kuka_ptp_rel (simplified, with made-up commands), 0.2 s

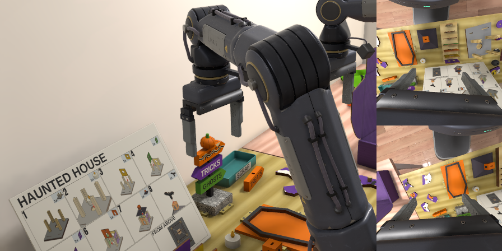R joints -5 8 13 95 -21 84 21, 397 -195 296, 0 0 -100, 0 100 0, 110. L joints -27 15 -5 85 -17 88 25, 420 150 322, 0 0 -100, 0 100 0, 110. Torso joints 504. Base. Camera -363 894 803, 70 -60 -38, -67 -74 -5

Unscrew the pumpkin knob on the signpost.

R: PTP_REL {A1 -0.18, A2 0.03, A3 0.11, A4 0.01, A5 -0.06, A6 0.07, A7 0.29}
L: PTP_REL {A1 0.14, A2 -0.18, A3 -0.06, A4 0.13, A5 0.03, A6 -0.06, A7 -0.20}
SET_base({forward 16.4, left -40.0, turn_left 3.50})
